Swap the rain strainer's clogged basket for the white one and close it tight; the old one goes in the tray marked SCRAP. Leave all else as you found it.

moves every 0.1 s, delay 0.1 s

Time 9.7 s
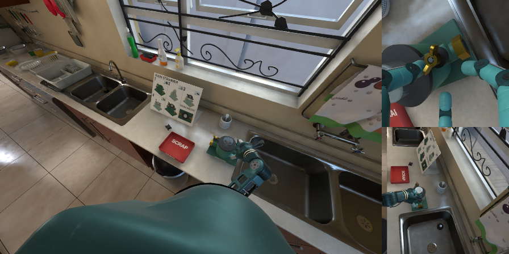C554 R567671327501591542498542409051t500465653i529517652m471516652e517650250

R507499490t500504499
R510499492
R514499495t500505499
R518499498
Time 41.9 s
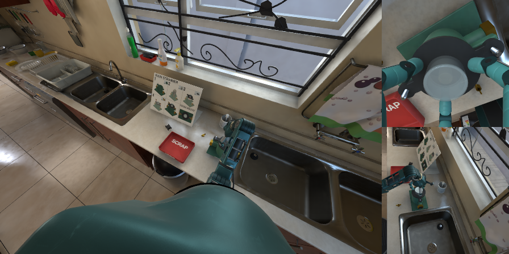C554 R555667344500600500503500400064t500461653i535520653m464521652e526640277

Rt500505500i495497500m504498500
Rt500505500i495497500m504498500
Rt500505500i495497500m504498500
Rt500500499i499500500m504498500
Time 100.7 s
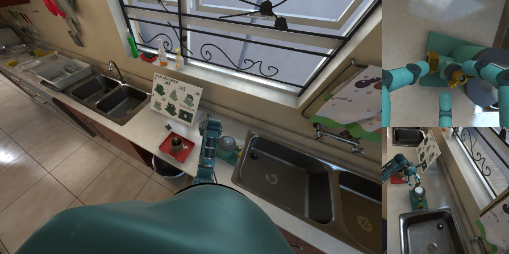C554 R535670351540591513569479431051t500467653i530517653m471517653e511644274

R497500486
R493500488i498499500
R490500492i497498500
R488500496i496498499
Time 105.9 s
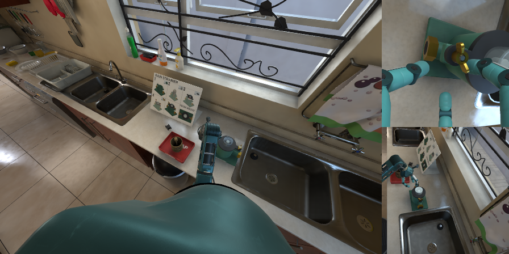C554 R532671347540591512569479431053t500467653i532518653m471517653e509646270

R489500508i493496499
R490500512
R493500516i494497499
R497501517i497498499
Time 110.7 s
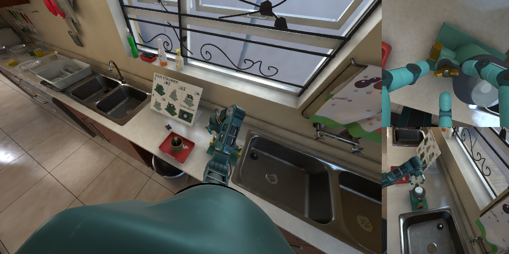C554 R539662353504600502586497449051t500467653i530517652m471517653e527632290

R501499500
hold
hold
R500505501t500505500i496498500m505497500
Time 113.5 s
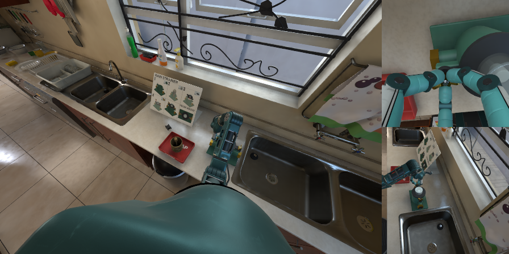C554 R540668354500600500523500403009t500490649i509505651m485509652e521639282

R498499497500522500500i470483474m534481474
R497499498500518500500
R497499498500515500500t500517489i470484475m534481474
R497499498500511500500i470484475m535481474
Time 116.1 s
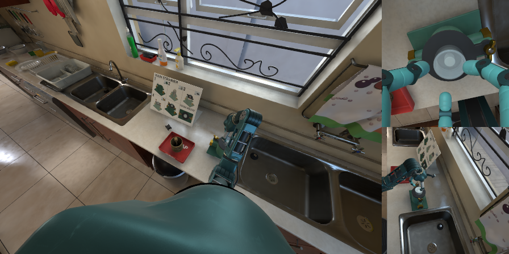C554 R557654344501600500531500405050t500467653i530517652m471517653e532635282

R530502483500482501500
R527508485500481500500
R524514488500481500500
R518518491499484500500
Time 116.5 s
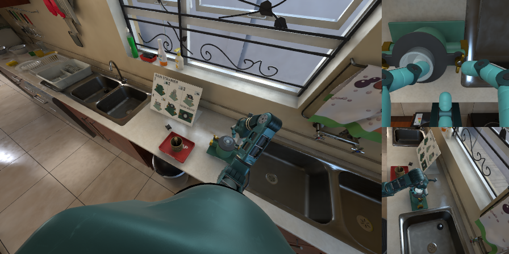C554 R569658337500600500558500419050t500467653i529516652m471517653e540633280

R512518493499487500500
R506512496500492500500
hold
hold
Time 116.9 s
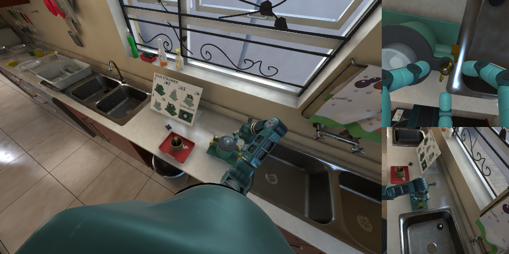C554 R572662336500600500566500425050t500467653i529516652m471517653e542632279

R499500500
R499501500t500503500i498499501m503498500
R500506500t500505500i496498501m505497500
R501511500t500505500i496498500
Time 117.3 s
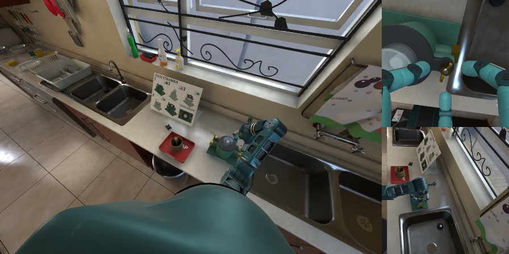C554 R572664336500600500566500424043t500471653i526515653m474515653e541632279

R501513499t500505500i495497500m505497500
R500512499t500505500i495497500m505497500
R500508499t500505500i495497500m505497500
Rt500505500i495497500m505497500
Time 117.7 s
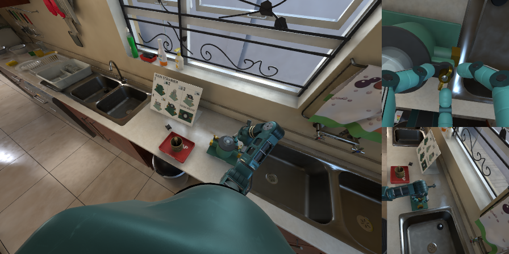C554 R572668335500600500566500424030t500477653i521512653m480512653e540634278

Rt500505500i495497500m505497500
Rt500505500i495497500m505497500
Rt500505500i495497500m505497500
Rt500505500i495497500m505497500
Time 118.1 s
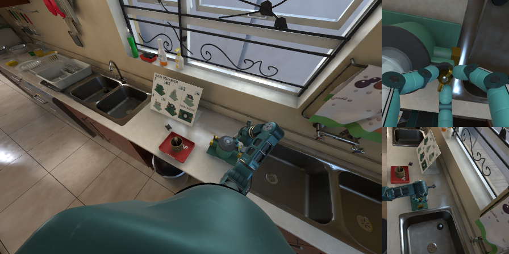C554 R572668335500600500565500424020t500482653i516509653m484509653e540634278

Rt500501500i495497500m506497500
Ri495497499m506496499
Ri499499499m507496498
Rm508495498
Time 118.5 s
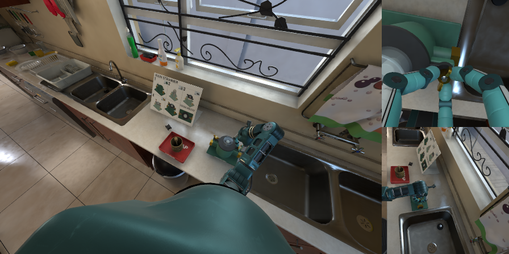C554 R572668335500600500565500424015t500482653i512507653m487507654e540634278

hold
Rm508496498
R499500502500502500500t500506497i494496497m509495495
R500500502500513500500t500517492i481489488m522487485
R499500502500525499500t500526485i471483477m532481473
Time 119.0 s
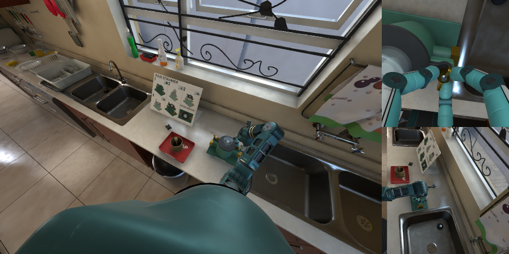C553 R572668335500600500563500423013t500482653i512507652m489506654e540634278

R499500501500533499500t500529483i469482475m535480469
R498499502501537500500i471483476
R498499502501538500500i472484477
R498499503501536499500t500528483m534480471
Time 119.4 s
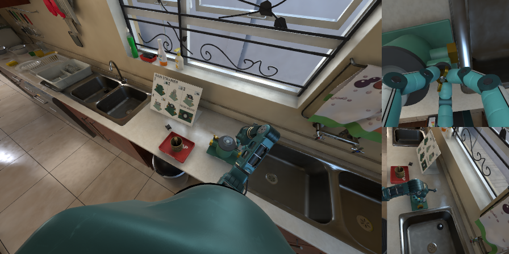C553 R572668335499600500514500401009t500483653i509505651m491505653e534639274

R499499503500531499500i473484478m533480471
R499499503500527499500
R500499503501522499500
R500499504501518499500
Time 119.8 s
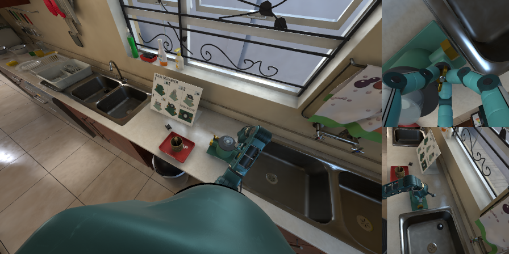C553 R571668335500600499479499402009t500483653i508505651m491505653e530641273

R500499504500514500500t500529482i474484479m532480471
R500498504500511500500i474484479m532480471
R501499504501507499500i475484479m531480472
Ri475484480m531480472
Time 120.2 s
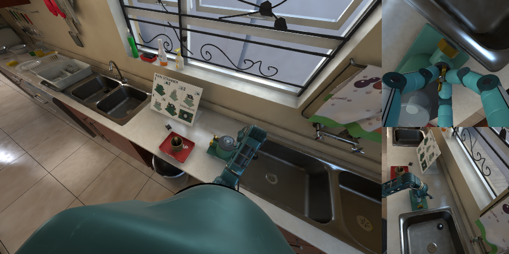C553 R571668335500600499462499407008t500482653i508505650m491505653e529641273

Ri475484480m531479472
R501498504500501500500i475484480m531479472
Rt500530482i476484480m531479472
Ri476484480m531479472
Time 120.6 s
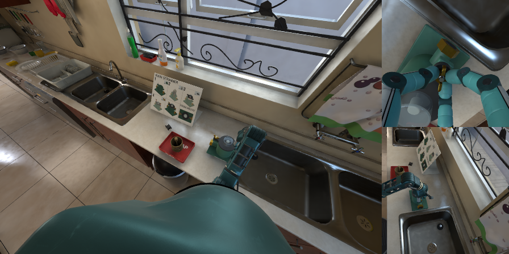C553 R571668335500600499462499408008t500482653i508505650m491505653e529641273

Rt500523488i481487486m524483481
Rt500508497i493495496m509494495
Rt500499500i501500500m499500500
R501498504t500499500
Rt500499499i501501499m499501499
Rt500498499i502501499m499501499
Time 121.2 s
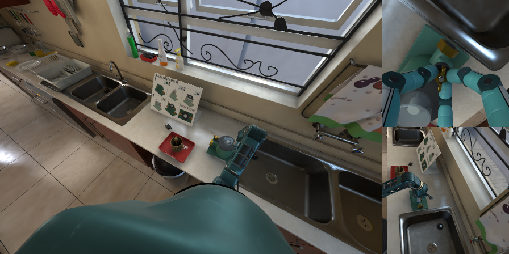C553 R571668335500600499461499408013t500479654i510505651m489506654e529641273

Rt500495499i507504500m495503499
Rt500490500i512507502m486508499
R499496504t500487500i516509502m479512498
R498487503t500484500i517510502m473515498
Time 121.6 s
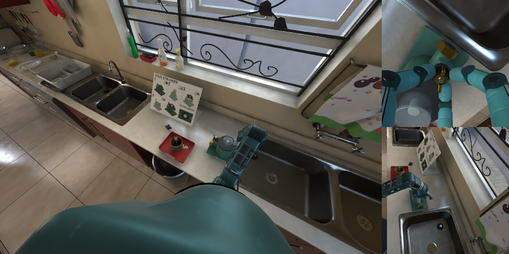C553 R571667335500600500461500408036t500469653i520512652m478513652e529641273

R498479501501499499500t500483500i517510501m474515497
R496474495504495496500t500483500i517510500m485509500
R493473489507491493500t500483500i517510500m490506502
R491474485508489491500t500486500i515509500m493504502
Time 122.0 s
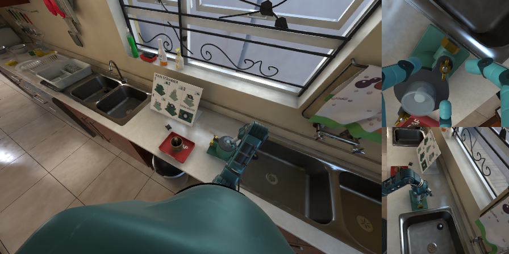C554 R570657333506600506467507406085t500448653i541524653m454526651e529641272

R491475486508489491500t500493500
R491477487508489492500
R491478488508489492500
R491478488508489491500
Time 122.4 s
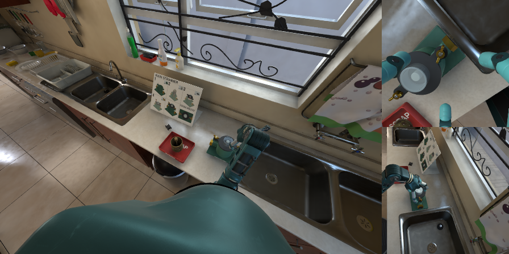C554 R566647328517597520485522404100t500441653i550529653m450529652e526644266

R491478488508489491500
R492480488508490493500
R494483490506491494500t500501500
R497490495503495497500
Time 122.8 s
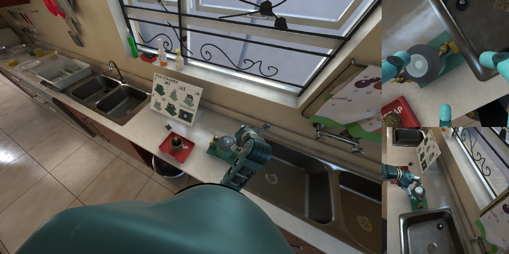C553 R563638324524591533503534406100t500441653i551529653m450529652e524646262

R499497499501498499500
R500501501500500500500
hold
R500500500
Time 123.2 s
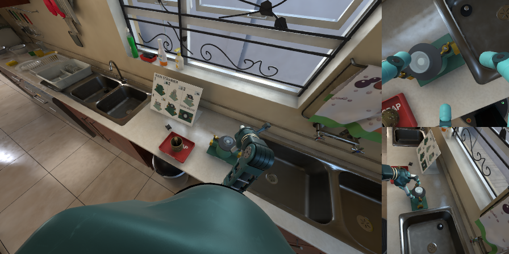C554 R563638323525591534504534406100t500442653i551529653m450529652e524646261

hold
hold
hold
hold
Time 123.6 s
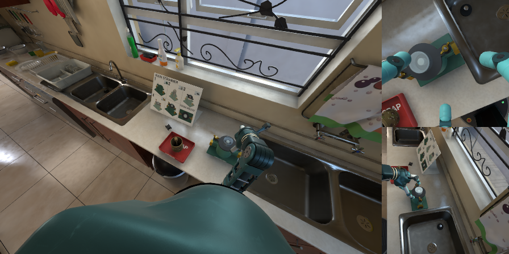C554 R563637323525591534504534406100t500442653i551529653m450529652e524646261

hold
hold
hold
hold
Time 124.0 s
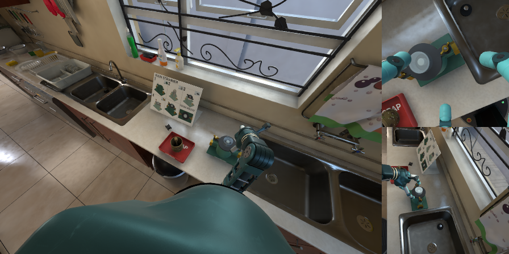C554 R563637323525591534504534406100t500442653i551529653m450529652e524646261

hold
hold
hold
hold
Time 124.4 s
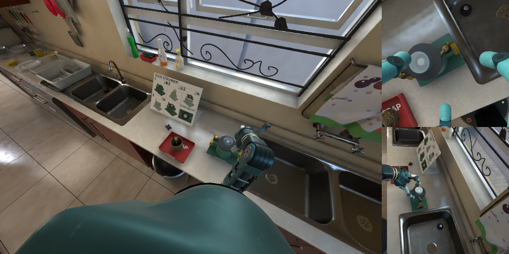C554 R563637323525591534504534406100t500442653i551529653m450529652e524646261

done
